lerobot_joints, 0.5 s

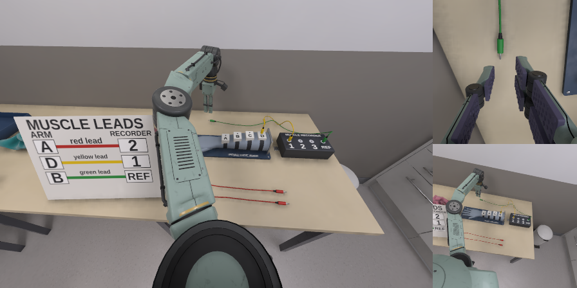R joints -26 106 102 46 -107 -94 -96, 905 48 99, 0 6 -100, -98 22 1, 27. Torso joints 601. Base. Camera 236 1 530, 68 1 -73, 1 -100 0
{"j1.pos": -25.8, "j2.pos": 106.5, "j3.pos": 102.2, "j4.pos": 46.2, "j5.pos": -107.1, "j6.pos": -93.6, "j7.pos": -96.4, "grip.pos": 22, "t1.pos": 600.7, "forward.pos": 0.0, "left.pos": 0.0, "turn_left.pos": 0.0}

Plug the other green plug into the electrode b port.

{"j1.pos": -26.3, "j2.pos": 106.3, "j3.pos": 102.6, "j4.pos": 46.6, "j5.pos": -106.6, "j6.pos": -92.8, "j7.pos": -96.2, "grip.pos": 22, "t1.pos": 600.6, "forward.pos": 0.1, "left.pos": 0.2, "turn_left.pos": 0.0}
